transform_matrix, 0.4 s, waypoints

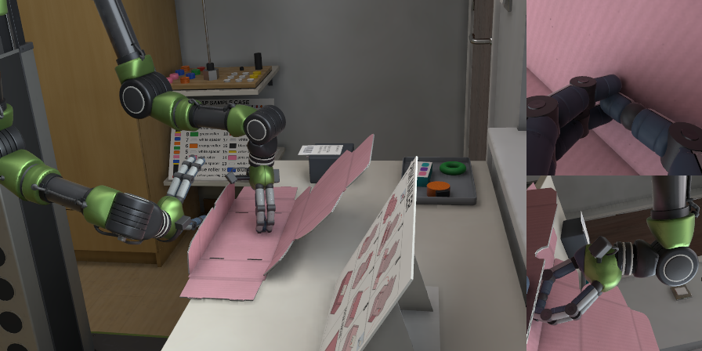R 379 -60 855, 28 95 11, 4 -13 99, 126, tips 0 -74 146, 12 74 147, -12 74 147. L 496 20 736, 8 -49 -87, -40 78 -48, 0, tips 0 -1 142, 12 -4 146, -12 -6 145. Base. Camera 831 -1297 1390, -22 90 -36, 97 21 -8
right matrix: -0.960 0.041 0.278 0.379 0.271 -0.128 0.954 -0.060 0.075 0.991 0.112 0.855; gripper: 0.126; thumb: 0.000 -0.074 0.146; index: 0.012 0.074 0.147; middle: -0.012 0.074 0.147
left matrix: -0.913 -0.398 0.084 0.496 -0.386 0.780 -0.492 0.020 0.130 -0.482 -0.866 0.736; gripper: 0.000; thumb: 0.000 -0.001 0.142; index: 0.012 -0.004 0.146; middle: -0.012 -0.006 0.145
base: 0.000 0.000 0.000

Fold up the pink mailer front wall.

right matrix: -0.942 0.148 0.300 0.343 0.262 -0.234 0.936 -0.086 0.209 0.961 0.182 0.836; thumb: 0.000 -0.076 0.145; index: 0.012 0.074 0.146; middle: -0.012 0.074 0.146
left matrix: -0.911 -0.408 0.066 0.492 -0.386 0.784 -0.486 0.020 0.147 -0.469 -0.871 0.726; thumb: 0.000 0.003 0.144; index: 0.012 -0.005 0.146; middle: -0.012 -0.004 0.146
